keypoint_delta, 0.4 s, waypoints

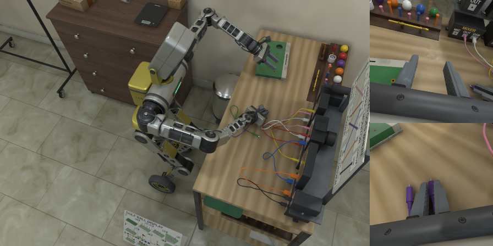R 338 1456 974, 67 48 57, 65 0 -76, 10. L 391 1286 1169, 76 57 -31, -38 0 -92, 45. Base. Camera 2292, -6 84 53, 100 7 0

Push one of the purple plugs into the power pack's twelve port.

R494481495508500491495500507 L500500500 B500500500
